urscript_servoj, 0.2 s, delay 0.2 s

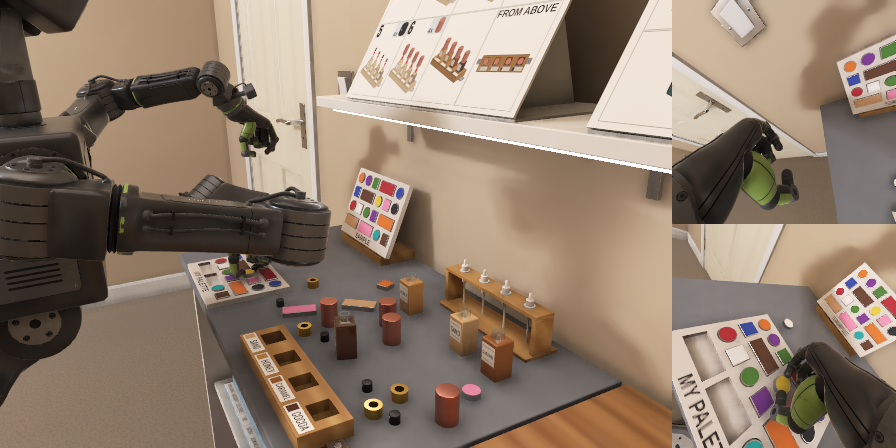R joints 77 6 -94 111 -138 80 -100, 364 125 11, -5 1 -100, 87 49 -4, 11, tips 18 28 107, 18 64 108, 6 45 62, -10 42 56, -22 42 51. L joints 131 70 -116 111 73 -80 65, 480 378 211, 0 0 -100, -91 -42 0, 17, tips 17 -24 106, 17 -70 107, 6 -43 74, -10 -40 66, -21 -39 60. Torso joints 314. Base. Camera 126 -876 448, 38 87 -31, 91 -42 -4
servoj([1.3428, 0.1009, -1.6477, 1.9342, -2.4117, 1.3960, -1.7436]) # right
rq_move(225) # right
set_thumb([0.018, 0.028, 0.107]) # right
set_index([0.018, 0.064, 0.108]) # right
set_middle([0.006, 0.045, 0.062]) # right
set_ring([-0.010, 0.042, 0.056]) # right
set_little([-0.022, 0.042, 0.051]) # right
servoj([2.2846, 1.2294, -2.0307, 1.9405, 1.2792, -1.4009, 1.1258]) # left
rq_move(209) # left
set_thumb([0.017, -0.024, 0.106]) # left
set_index([0.017, -0.070, 0.107]) # left
set_middle([0.006, -0.043, 0.074]) # left
set_ring([-0.010, -0.040, 0.066]) # left
set_little([-0.021, -0.039, 0.060]) # left
set_torso([0.314])
set_base([0.000, 0.000, 0.0000])

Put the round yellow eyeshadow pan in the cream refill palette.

servoj([1.3452, 0.0965, -1.6496, 1.9311, -2.4117, 1.4003, -1.7441]) # right
rq_move(234) # right
set_thumb([0.018, 0.029, 0.106]) # right
set_index([0.018, 0.062, 0.108]) # right
set_ring([-0.011, 0.042, 0.057]) # right
set_little([-0.021, 0.042, 0.052]) # right
rq_move(208) # left
set_thumb([0.017, -0.024, 0.107]) # left
set_middle([0.006, -0.044, 0.074]) # left
set_base([0.000, 0.000, 0.0001])
